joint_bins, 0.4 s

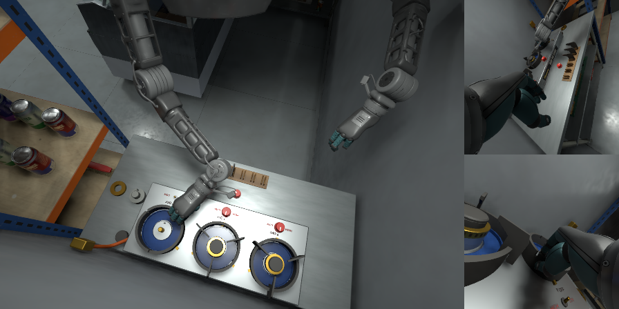R joints 28 -1 -43 56 -47 -84 98, 614 -162 109, 28 -38 -88, 55 -69 47, 2, tips 17 38 123, 20 57 126, 3 52 125, -13 53 121. L joints -29 78 11 115 93 -45 -51, 428 381 256, 14 10 -99, -49 87 2, 36, tips 15 -22 124, 24 -72 126, 7 -72 126, -10 -40 66. Torso joints 530. Base. Camera 744 -35 917, -41 7 -91, 8 100 4

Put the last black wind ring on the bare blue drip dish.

128 127 129 125 130 131 129 0 128 128 128 128 128 128 128 128 128 128 128 128 128 128 129 128 128 128 128 94 128 128 128 128 128 128 128 128 128 128 128 128 128 128 128 128
